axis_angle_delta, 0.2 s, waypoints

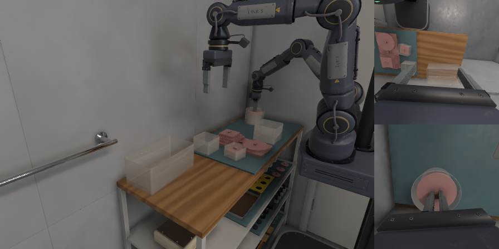R 569 -374 105, 0 0 -100, -26 97 0, 11. L 406 398 387, 0 0 -100, 0 100 0, 110. Base. Camera -11 1080 534, 59 -73 -34, -78 -63 0

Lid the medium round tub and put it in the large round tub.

right position: 0.0 0.0 0.1; rotation: -0.03 0.99 -0.11 0.1; gripper: 2.6
left position: 0.0 0.0 0.0
